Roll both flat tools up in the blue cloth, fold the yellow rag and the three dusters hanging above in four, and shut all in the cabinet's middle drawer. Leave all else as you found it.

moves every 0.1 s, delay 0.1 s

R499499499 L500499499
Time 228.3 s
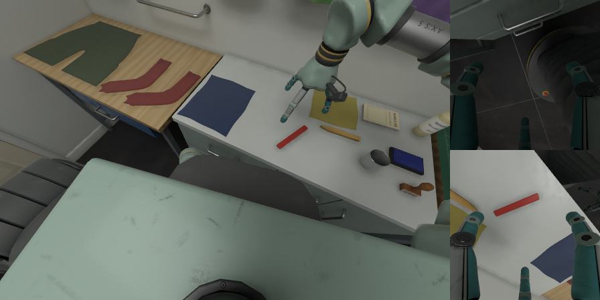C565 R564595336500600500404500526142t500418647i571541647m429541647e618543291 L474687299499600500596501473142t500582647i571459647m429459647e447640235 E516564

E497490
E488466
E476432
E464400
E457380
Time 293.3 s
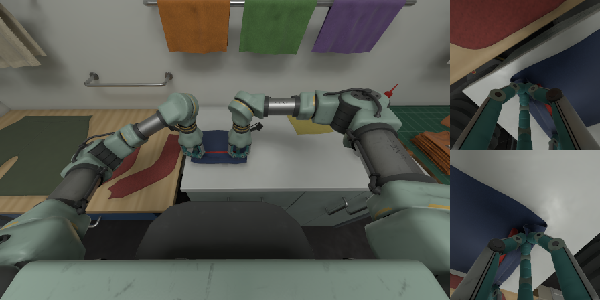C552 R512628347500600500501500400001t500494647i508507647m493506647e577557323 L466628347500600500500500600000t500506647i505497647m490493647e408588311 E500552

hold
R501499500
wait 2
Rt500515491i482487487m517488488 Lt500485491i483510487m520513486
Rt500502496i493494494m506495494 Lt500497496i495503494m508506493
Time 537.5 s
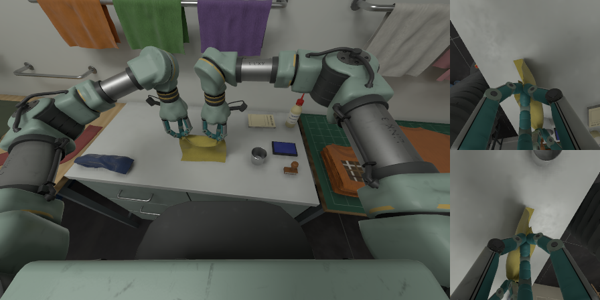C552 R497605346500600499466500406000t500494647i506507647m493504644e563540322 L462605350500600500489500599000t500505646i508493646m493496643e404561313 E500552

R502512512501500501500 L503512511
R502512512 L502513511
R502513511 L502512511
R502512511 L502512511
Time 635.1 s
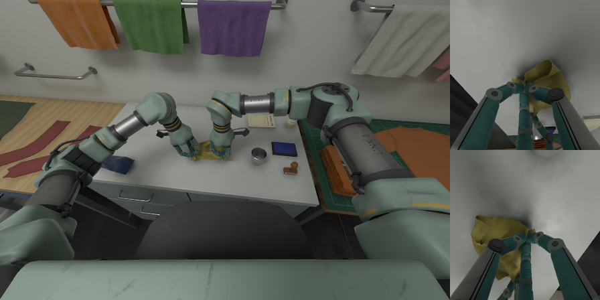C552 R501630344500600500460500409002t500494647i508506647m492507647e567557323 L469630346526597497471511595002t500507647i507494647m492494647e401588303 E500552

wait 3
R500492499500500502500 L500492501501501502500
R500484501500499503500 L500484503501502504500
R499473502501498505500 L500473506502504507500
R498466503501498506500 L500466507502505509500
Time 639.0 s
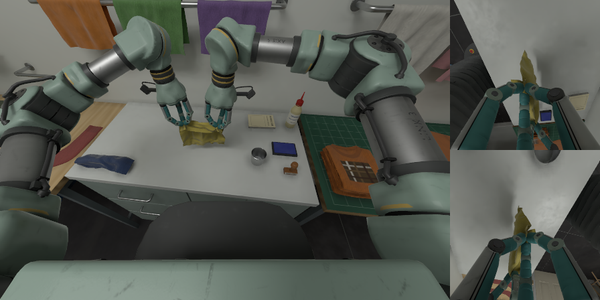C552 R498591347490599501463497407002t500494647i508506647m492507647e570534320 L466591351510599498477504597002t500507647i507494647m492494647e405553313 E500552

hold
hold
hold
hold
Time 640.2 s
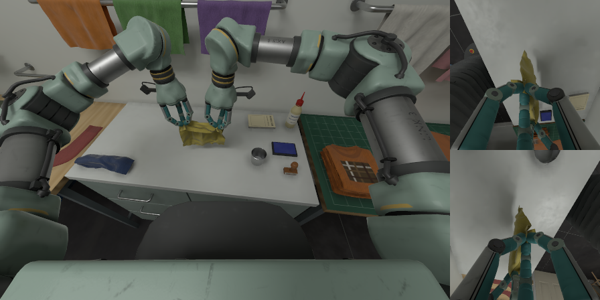C552 R498591347490599501463498407002t500494647i508506647m492507647e570534320 L466591350510599498477504597002t500507647i507494647m492494647e404553313 E500552

R499499483 L499499483
R499499481 L499499481
R498500479 L499500479
R499500478 L498500478
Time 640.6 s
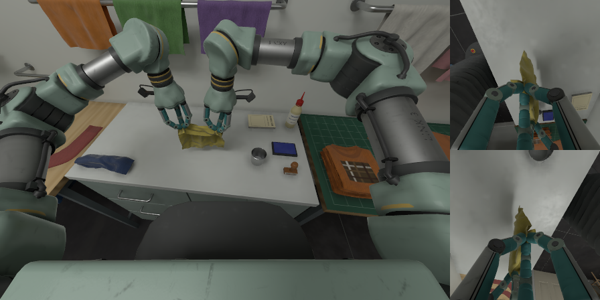C552 R497591342490599502463498407002t500494647i508506647m492507647e571534320 L466591346510599499477504597002t500507647i507494647m492494647e401553311 E500552

R499501477 L498501477
R499501477 L498501477
R499502478 L498502478
R498503478 L499502478
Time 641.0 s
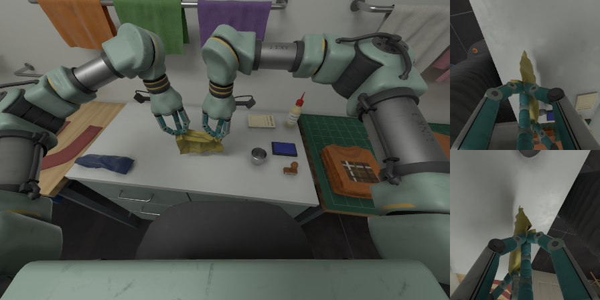C552 R497592335490599502463498407002t500494647i508506647m492507647e572534320 L465592339510599499477503597002t500507647i507494647m492494647e398553309 E500552

R498505479 L499505479
R498508479 L499507479
R499511484 L499511484
R500513490 L500513491
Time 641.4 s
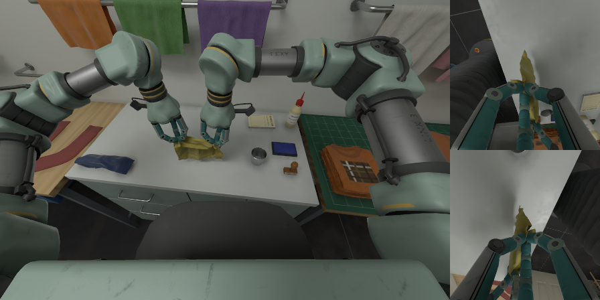C552 R496594328490599502463498407002t500494647i508506647m492507647e572536321 L464594332510599499477503597002t500507647i507494647m492494647e395554307 E500552

R502514502 L501514502
R503514511 L502514511
R504514516 L503513516
R503513517 L503513517
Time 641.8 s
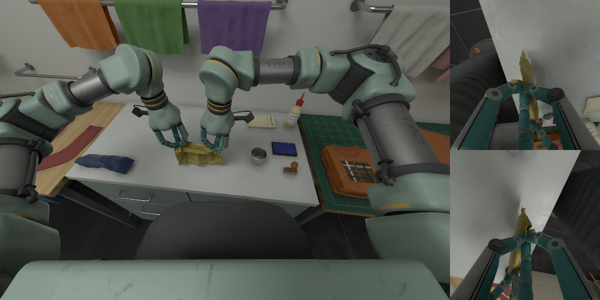C552 R493595329490599501464498407002t500494647i508506647m492507647e569535322 L461595332511599499476504597002t500507647i507494647m492494647e393554306 E500552

R503512517 L503512517
R503512517 L503512517e512519506
R503513517 L503512517e512517506
R503513517 L503513517
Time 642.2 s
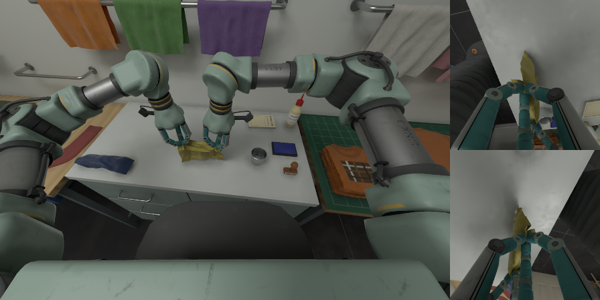C552 R497602334490599501463497407002t500494647i508506647m492507647e572541321 L465602338510599498477504597002t500507647i507494647m492494647e397561309 E500552

R502513517 L503513517
R503512517 L503513516501500500500
R503513516 L502513516
R503513515 L503513516
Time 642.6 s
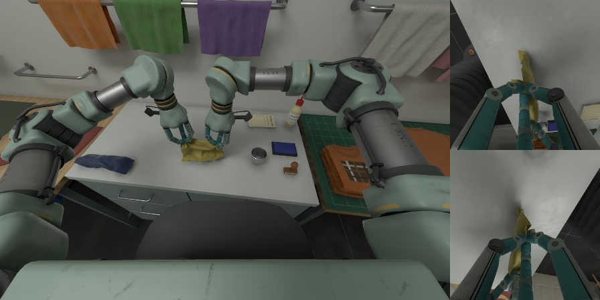C552 R497607341490599501463497407002t500494647i508506647m492507647e571545322 L465607345510599498477504597002t500507647i507494647m492494647e401567310 E500552

R503514515 L503514516
R502514516 L503514516
R502514516 L502514516
R502514515 L502513515
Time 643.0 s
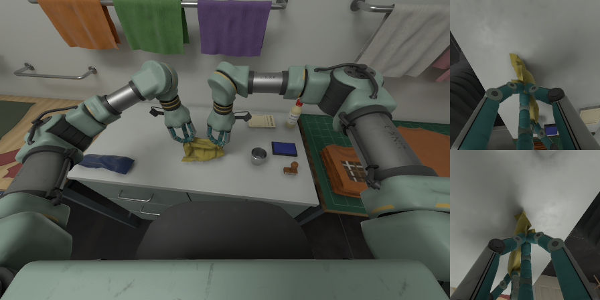C552 R498612346490599501463497407002t500494647i508506647m492507647e570548322 L466612350510599499478504597002t500507647i507494647m492494647e405571311 E500552

R503513514 L502512515
R503512514 L503512514
R503511513 L503512513
R502510512 L502510511
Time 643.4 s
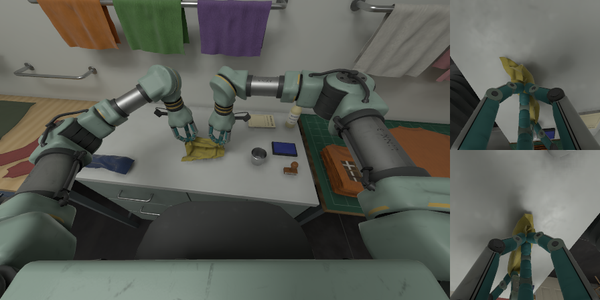C552 R499617351490599501463497407002t500494647i508506647m492507647e569551323 L467617355510599498478504597002t500507647i507494647m492494647e408574312 E500552

R502509510 L502509509
R501507508 L502507508
R501505505 L501505506
R501503503 L501503504
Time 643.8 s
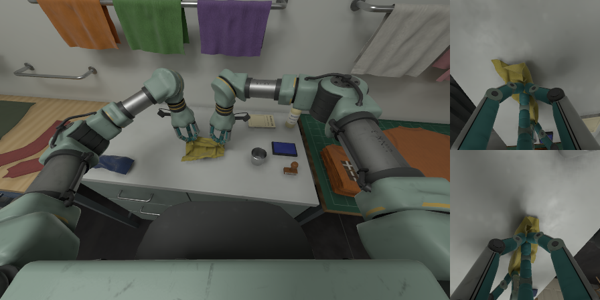C552 R499620355490599501463497407002t500494647i508506647m492507647e568553323 L467620359510599499478504597002t500507647i507494647m492494647e410576313 E500552

hold
hold
hold
hold
R501493499 L501493500
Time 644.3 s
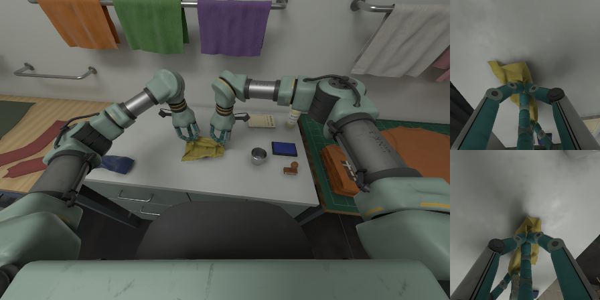C552 R499621356490599501463498407002t500494647i508506647m492507647e567553323 L467621360510599499477504597002t500507647i507494647m492494647e411577313 E500552

R501487500 L501486500
R501478502 L501477502
R501472504 L501471504
R502468506 L501468506
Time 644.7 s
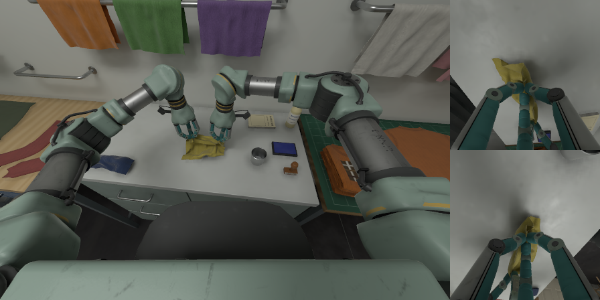C552 R499617356490599501463497407002t500494647i508506647m492507647e567551323 L467617360510599499478504597002t500507647i507494647m492494647e411574313 E500552

R502467507 L502467507
R502467509 L502467508e510481508
R502468509 L502468509
R502469510 L502469510
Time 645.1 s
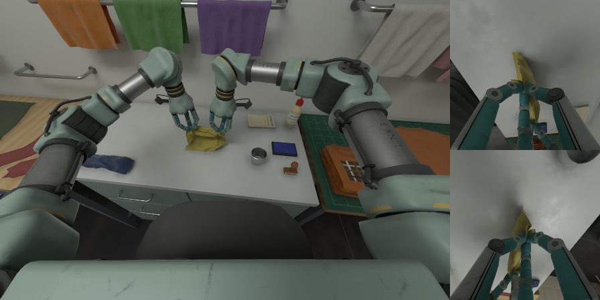C552 R500607359490599501463498407002t500494647i508506647m492507647e567545322 L468607363510599499478503597002t500507647i507494647m492494647e412567316 E500552

R502469511 L502469512
R502470513 L503470513
R502471514 L503471514
R502476513 L502475512
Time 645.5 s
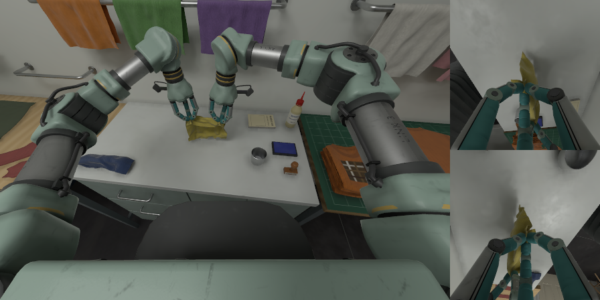C552 R500596364490599501463497407002t500494647i508506647m492507647e564537322 L468596368510599499477504597002t500507647i507494647m492494647e417558318 E500552

R502481510 L502481510
R502488506 L501488505
L501493502
hold
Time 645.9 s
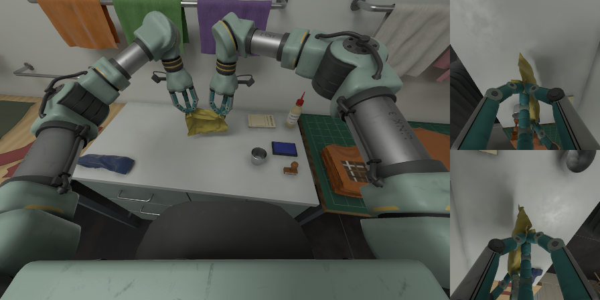C552 R500592367490599501463497407002t500494647i508506647m492507647e561534321 L469592371510599499477504597002t500507647i507494647m492494647e419554319 E500552

hold
hold
hold
hold
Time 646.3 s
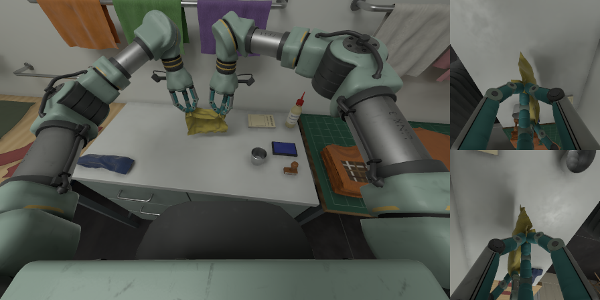C552 R500592367490599501463497407002t500494647i508506647m492507647e561534321 L469592371510599499477504597002t500507647i507494647m492494647e419554320 E500552

hold
hold
hold
R501499498
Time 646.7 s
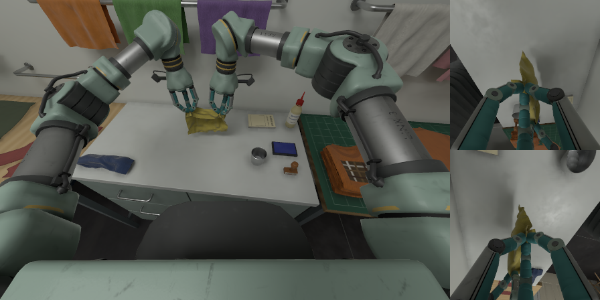C552 R500592367490599501463498407002t500494647i508506647m492507647e561534321 L469592371510599499477504597002t500507647i507494647m492494647e419554320 E500552

hold
hold
R501500497 L501500498
R501503496 L500502497
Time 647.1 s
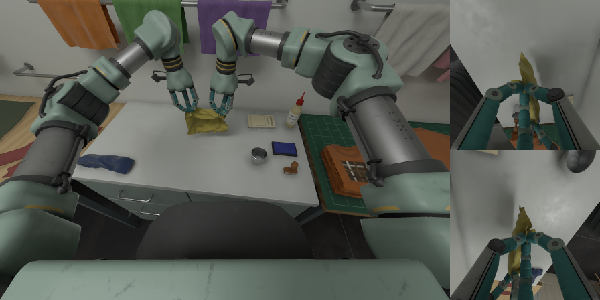C552 R500592367490599501463498407002t500494647i508506647m492507647e562534321 L469592371510599499477504597002t500507647i507494647m492494647e419554320 E500552

R500506494 L500506494
R500509492 L500509492
R500512489 L500512489
R500515487 L499514487
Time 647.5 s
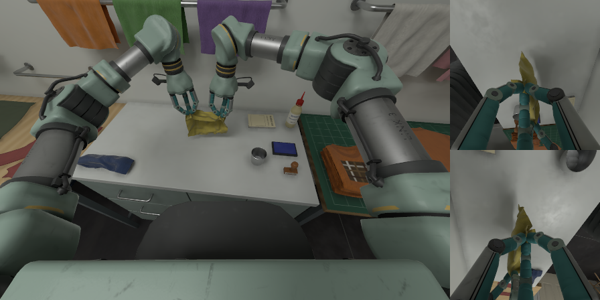C552 R500594365490599501463498407002t500494647i508506647m492507647e563536322 L468595369510599499477503597002t500507647i507494647m492494647e417556319 E500552

R499516484 L499515484
R499516482 L499516482
R498515480 L498515480
R499515479 L498515479
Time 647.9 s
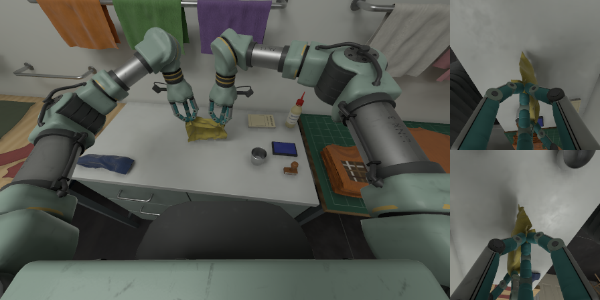C552 R500599361490599502463498407002t500494647i508506647m492507647e565538322 L468599365510599499477503597002t500507647i507494647m492494647e414560317 E500552

R499515479 L498515478
R499515479 L498515479
R498516480 L499515479
R499516480 L499515480
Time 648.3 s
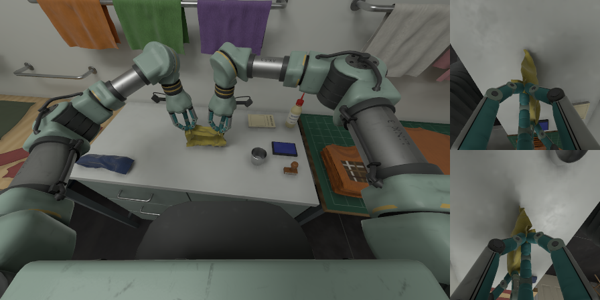C552 R499605354490599502463498407002t500494647i508506647m492507647e568542322 L467605358510599499477503597002t500507647i507494647m492494647e408565314 E500552

R499516480 L499516480
R499516480 L498516481
R499517480 L498516481
R499517480 L499516481
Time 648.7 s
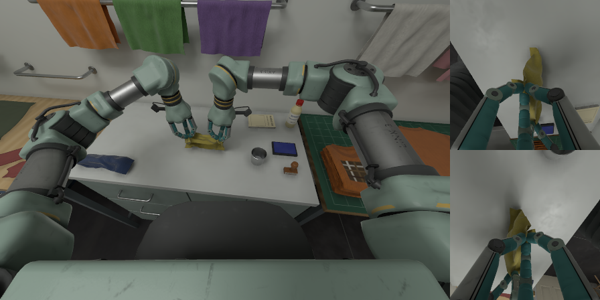C552 R498611348490599502463498407002t500494647i508506647m492507647e570546322 L466611352510599499478503597002t500507647i507494647m492494647e405569312 E500552

R499516481 L499516481e494518492
R498516481 L499517480
R498517481 L499516480
R499517481 L498517481
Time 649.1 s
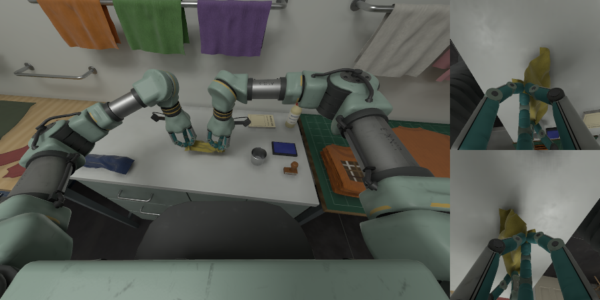C552 R497617342490599502463498407002t500494647i508506647m492507647e571550322 L466617346511599499477503597002t500507647i507494647m492494647e402574309 E500552

R499517481 L498517481
R499517481e500517500 L498517482
R499517481e502520499 L499517481
R499517481e502520499 L499517481
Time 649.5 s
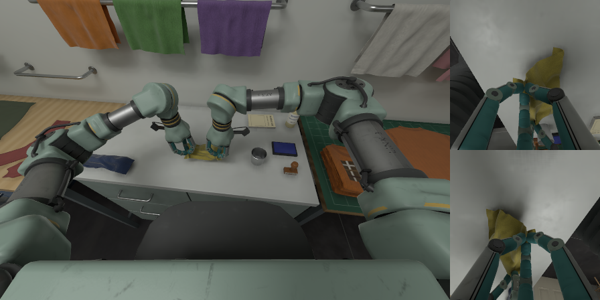C552 R497623336490599501463498407002t500494647i508506647m492507647e571555322 L465623340511599499477503597002t500507647i507494647m492494647e399579306 E500552

R499515481e500516499 L499516481
R499517481e500515499 L499516481
R499516481e500514499 L499515480
R498515481e499513499 L499514481
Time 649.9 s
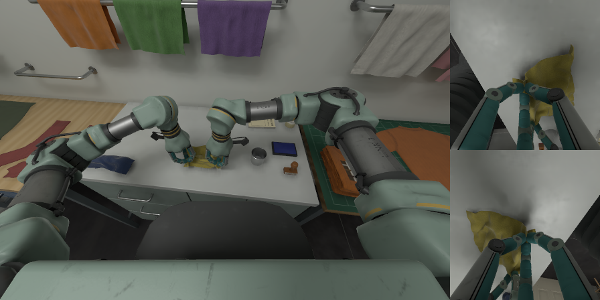C552 R496628331490599502463498407002t500494647i508506647m492507647e571559322 L464628335511599499478503597002t500507647i507494647m492494647e397582303 E500552

R499513482e499512499 L499513482
R499512482e499511499 L499512483
R499510484e499510499 L499510485
R499508486e499508499 L499508486
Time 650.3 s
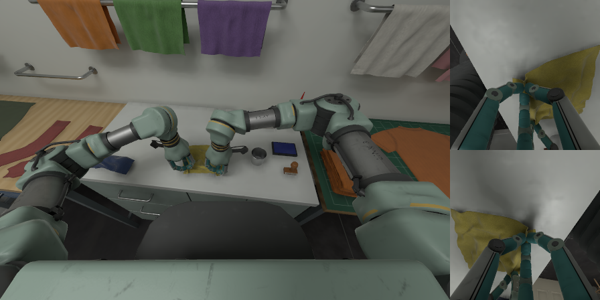C552 R496633325490599501463498407002t500494647i508506647m492507647e571564322 L464633329511599499478503597002t500507647i507494647m492494647e395586299 E500552

R500505490e498504500 L500505490
R500503493 L500503492
R500502495
hold
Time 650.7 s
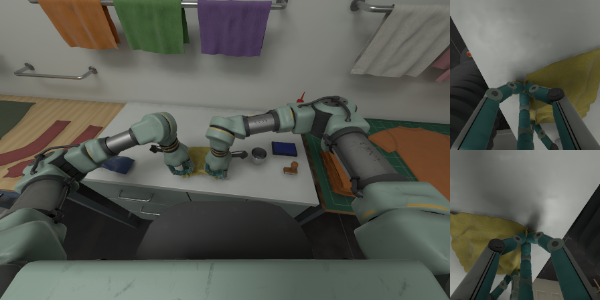C552 R493631322490599501464498407002t500494647i508506647m492507647e568560322 L461631326511599499476503597002t500507647i507494647m492494647e392584296 E500552

R501499498
hold
hold
hold
L501499499
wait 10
R501495499 L501494498
R501490498 L501490498
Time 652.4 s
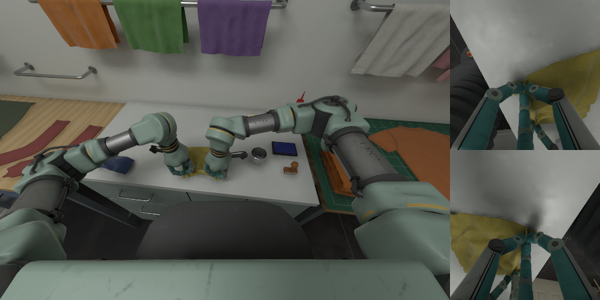C552 R493631322490599501464497407002t500494647i508506647m492507647e568560322 L461631326511599499476503597002t500507647i507494647m492494647e392583296 E500552

R500484498 L500484497
R500481497 L500481497
R501481497 L500481497
R501484497 L501484498
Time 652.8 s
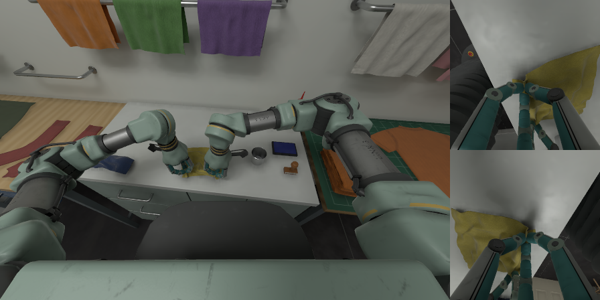C552 R495630322490599501463498407002t500494647i508506647m492507647e570561322 L463630326511599499478503597002t500507647i507494647m492494647e393583299 E500552

R501490499
R501495501 L502495500
R502502505 L502502504
R502507508 L502506508500500501500
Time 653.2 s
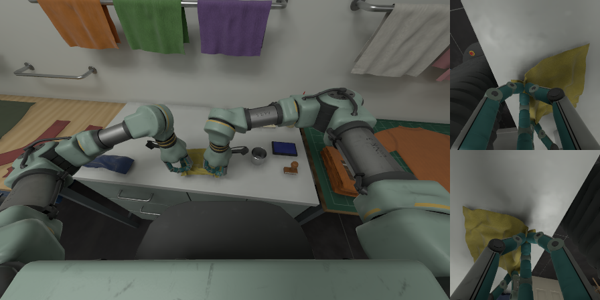C552 R492624321490599501464498407002t500494647i508506647m492507647e568555323 L461624325511599499476503597002t500507647i507494647m492494647e391578298 E500552

R502511510 L502510510
R502511510500500499500 L502511511500500502500
R502511510500500497500 L502512510500500503500
R502511509500500496500 L502512509501500504500
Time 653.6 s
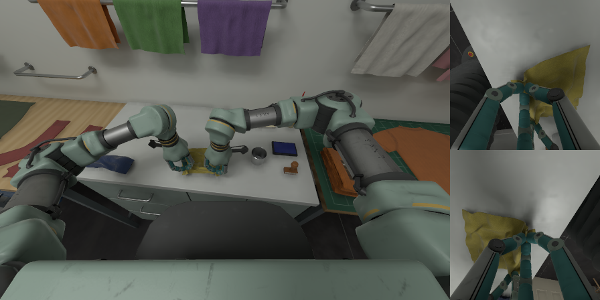C552 R493627325490600501464497407002t500494647i508506647m492507647e568557323 L461626328510600499476503597002t500507647i507494647m492494647e392579299 E500552

R502512507500500496500 L501512507501500504500
R502511505499500496500 L501511506501500504500
R502509503 L501509504
R502507502500500498500 L501506502501500503500
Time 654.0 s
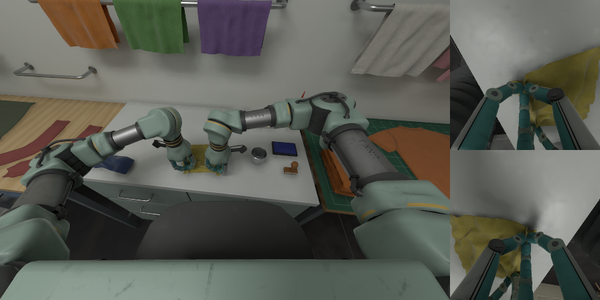C552 R496635328495600500463499407002t500494647i508506647m492507647e567562322 L464635332505600499477502597002t500507647i507494647m492494647e398586302 E500552

L501503500
hold
hold
Ri479486485 L499501500i481512486
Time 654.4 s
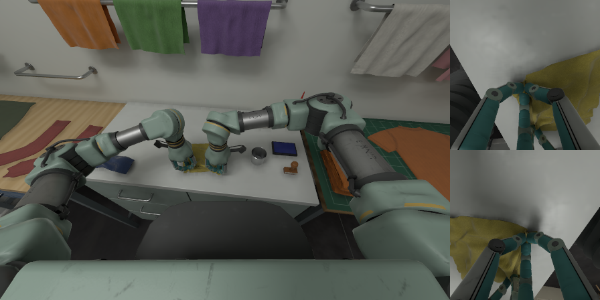C552 R493632328496600501464499407002t500494647i508506647m492507647e564559323 L461632332503600500476501597002t500507647i507494647m492494647e396582301 E500552

R503502500t500510493i486490490m512491491 Lt500491494i488508491m513509490
R504502500500500499500t500494498i501499497m498499497 L498501500t500505498i502500497m499501497
R505502500t500483499i512505499m488505500 L497501500500500501500t500515500i512494500m488495500
R505501499t500482500i514507500m487507501 L497500501t500517501i514493501m486493501
R504499499t500483501i514507502m489506502 L497499500t500516502
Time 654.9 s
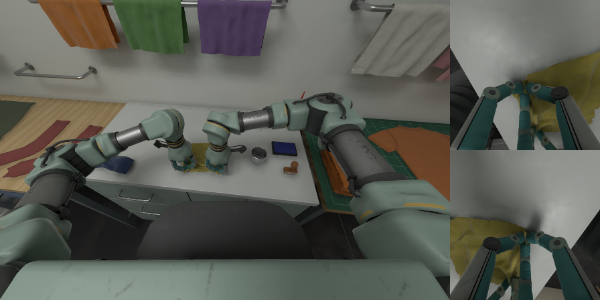C552 R494632329497600500464499407014t500485645i512508645m487508645e565559323 L460633332503600500476501597014t500515645i513492645m487492646e396582301 E500552

R504500499500500499500t500489501i511506502m492504501 L497500500t500511502i509495502m495497501e503504499
R504500499t500493501m494503501 L497500500500500501500t500508501i507497501
R504500499i504502501m498501500 Lt500503501i503499501m501501500
R504500499t500506498i493496498m509495497 L498501500t500495499i495503499m506504498
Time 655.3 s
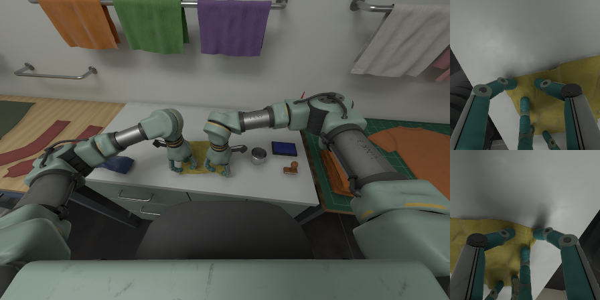C552 R495632329498600500464500407036t500472646i521513646m479512646e565558323 L459632333502600500476500597035t500527646i521488646m479488647e396582300 E500552

Rt500515495i484490493m518489492 Lt500489497i488507496m512507495
Rt500521491i476486486m525485485 Lt500485495i483510492m517510491
R501499499t500515494i482490490m518490490 Lt500490496i488507494m511506494
R501499499500500500500t500490506i514508508m485509508 Lt500497500i497502500m503501500
